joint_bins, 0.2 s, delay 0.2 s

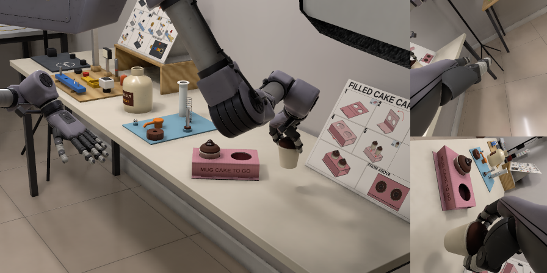R joints -7 33 98 56 -50 -74, 464 -411 137, 39 -22 -89, 50 87 0, 58, tips 15 10 124, 24 83 125, 5 83 125, -11 40 59, -27 39 53. L joints -32 11 106 -130 80 78, 158 116 93, 0 -5 -100, 10 99 -5, 49, tips 69 -87 86, 31 -146 94, 5 -157 98, -21 -148 93, -45 -124 83. Torso joints 598. Base. Camera -999 -810 759, 85 38 -38, 42 -91 3

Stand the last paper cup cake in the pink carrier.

137 97 127 99 117 127 117 128 128 128 128 128 128 128 128 128 128 128 128 128 129 127 128 128 128 128 128 128 131 128 128 128 128 128 128 128 128 128 128 128 128 128 128 128 128 128 128 128
